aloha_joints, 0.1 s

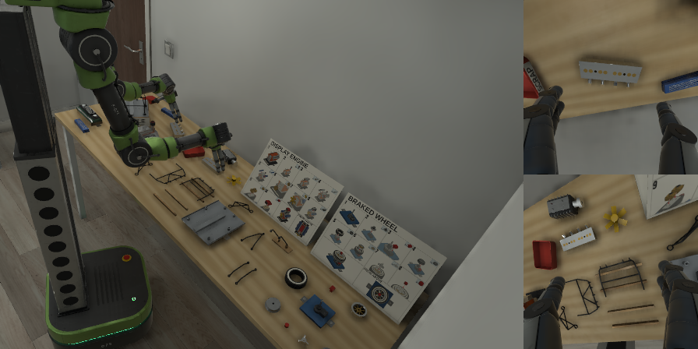R joints -13 10 84 51 -80 87, 544 -4 189, 17 22 -96, 15 -97 -20, 126, tips 0 -75 146, 12 74 147, -12 74 147. L joints 35 7 77 -30 -50 -106, 496 532 115, 31 0 -95, 1 100 0, 126, tips 0 75 146, 12 -74 147, -12 -74 147. Torso joints 828. Base. Camera 62 -1285 1153, 40 69 -60, 91 -39 16
[0.610, 0.125, 1.338, -0.526, -0.875, -1.853, 1.00, 0.000, 0.075, 0.146, 0.012, -0.074, 0.147, -0.012, -0.074, 0.147, -0.221, 0.171, 1.460, 0.893, -1.400, 1.522, 1.00, 0.000, -0.075, 0.146, 0.012, 0.074, 0.147, -0.012, 0.074, 0.147, 0.828, 0.000, 0.000, 0.000]

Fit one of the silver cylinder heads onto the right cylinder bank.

[0.608, 0.132, 1.326, -0.529, -0.873, -1.849, 1.00, 0.000, 0.075, 0.146, 0.012, -0.074, 0.147, -0.012, -0.074, 0.147, -0.221, 0.178, 1.448, 0.893, -1.398, 1.520, 1.00, 0.000, -0.075, 0.146, 0.012, 0.074, 0.147, -0.012, 0.074, 0.147, 0.828, 0.000, 0.000, 0.000]
